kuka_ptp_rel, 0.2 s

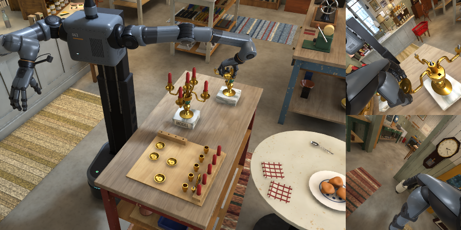R joints 79 44 -46 90 -123 92 -128, 606 -26 425, 0 0 -100, 100 0 0, 96, tips 17 -13 122, 29 106 123, 6 107 125, -18 107 121. L joints -14 103 -122 42 19 99 -43, -119 729 244, -5 0 -100, 25 97 -1, 43, tips 17 -14 124, 26 -72 124, 6 -75 125, -14 -43 56. Torso joints 793. Base. Camera 1463 842 1205, -75 -21 -63, -27 96 0

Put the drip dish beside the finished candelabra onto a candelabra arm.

R: PTP_REL {A1 -0.01, A2 0.07, A3 0.04, A4 0.15, A5 0.03, A6 0.06, A7 0.06}
L: PTP_REL {A1 -1.77, A2 -0.50, A3 -0.04, A4 0.83, A5 3.74, A6 0.27, A7 -3.06}
L: GRIP(28.4)
